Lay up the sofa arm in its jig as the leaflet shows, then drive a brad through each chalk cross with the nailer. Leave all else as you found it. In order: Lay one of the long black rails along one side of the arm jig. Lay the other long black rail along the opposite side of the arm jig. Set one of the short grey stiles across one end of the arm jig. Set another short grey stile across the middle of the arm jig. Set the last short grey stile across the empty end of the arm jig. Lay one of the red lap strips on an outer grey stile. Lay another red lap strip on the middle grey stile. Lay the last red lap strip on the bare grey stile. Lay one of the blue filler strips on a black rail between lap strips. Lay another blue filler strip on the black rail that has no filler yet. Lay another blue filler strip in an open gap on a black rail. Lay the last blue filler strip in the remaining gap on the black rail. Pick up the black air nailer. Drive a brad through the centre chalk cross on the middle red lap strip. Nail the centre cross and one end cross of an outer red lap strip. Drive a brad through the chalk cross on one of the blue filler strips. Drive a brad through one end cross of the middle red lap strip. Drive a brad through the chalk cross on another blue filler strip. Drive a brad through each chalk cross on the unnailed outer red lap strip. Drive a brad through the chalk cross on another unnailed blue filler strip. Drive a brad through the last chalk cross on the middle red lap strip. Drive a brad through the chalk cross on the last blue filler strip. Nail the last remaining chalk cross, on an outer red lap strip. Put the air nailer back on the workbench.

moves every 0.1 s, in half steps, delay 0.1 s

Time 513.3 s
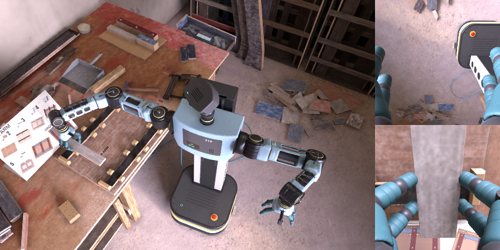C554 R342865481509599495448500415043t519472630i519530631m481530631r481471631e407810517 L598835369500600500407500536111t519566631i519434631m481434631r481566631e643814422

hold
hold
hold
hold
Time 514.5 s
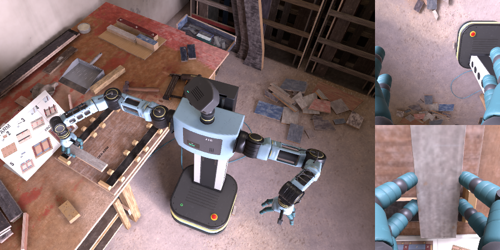C554 R345873471512599493448500414043t519472630i519530631m481530631r481471631e404811513 L598835369500600500407500536111t519566631i519434631m481434631r481566631e643814421

R516544463496500495500
R511540481
R505536491
R504534497
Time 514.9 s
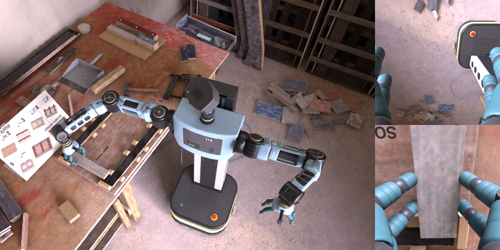C554 R347881465514599492448500414043t519472630i519530631m481530631r481471631e403812510 L598835369500600500407500536111t519566631i519434631m481434631r481566631e643814421

R502528501
R497520505
R492512507
R492508507501500503500
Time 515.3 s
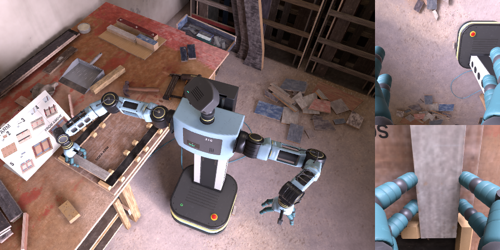C554 R347885466514599491448500414043t519472630i519530631m481530631r481471631e403812509 L598835369500600500407500536111t519566631i519434631m481434631r481566631e643814421

R495508504503500504500t500531488i500450469m500450469
R501510503503500506500
R503512504503500506500t500524492i500459480m500459480r500539482
R504510502t500509498i500485496m500485496r500514496
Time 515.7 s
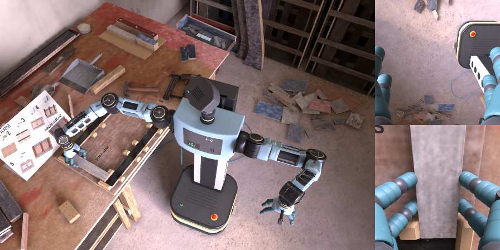C554 R346887466511599493448500414043t519471630i519530631m481530631r481471631e403812509 L598835369500600500407500536111t519566631i519434631m481434631r481566631e643814421

R504508500501500503500t500499500i500501500m500501500r500499500
Rt500497500i500503500m500503500r500497500
Rt500496500i500505500m500505500r500495500
Rt500491500i500508500m500509500r500490500
